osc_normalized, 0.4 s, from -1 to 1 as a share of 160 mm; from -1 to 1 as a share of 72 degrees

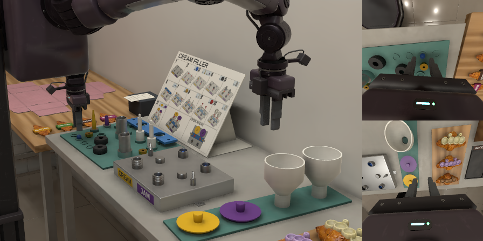R 474 -360 1145, 0 0 -100, 1 -100 0, 28. L 297 484 910, 0 0 -100, 13 99 0, 34. Base. Camera -366 -1400 1613, 47 82 -33, 87 -50 -1

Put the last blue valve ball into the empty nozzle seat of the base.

[0.002, 0.001, -0.001, 0.000, 0.000, 0.000, 0.50, 0.005, 0.000, -0.177, 0.000, 0.000, 0.000, 0.39, 0.000, 0.000, 0.000]
